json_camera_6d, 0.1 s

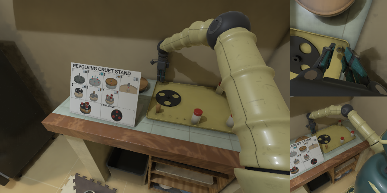R 120 -142 1002, 0 77 64, 30 -61 74, 30. Base. Camera 596, 0 -77 -64
{"arm": {"position": [0.120, -0.142, 1.002], "rotation": [-0.954, -0.192, 0.228, 0.298, -0.608, 0.736], "gripper": 0.030}, "base": [0.000, 0.000, 0.000]}

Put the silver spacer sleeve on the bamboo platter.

{"arm": {"position": [0.125, -0.148, 0.992], "rotation": [-0.955, -0.200, 0.221, 0.298, -0.653, 0.696], "gripper": 0.030}, "base": [0.000, 0.000, 0.000]}
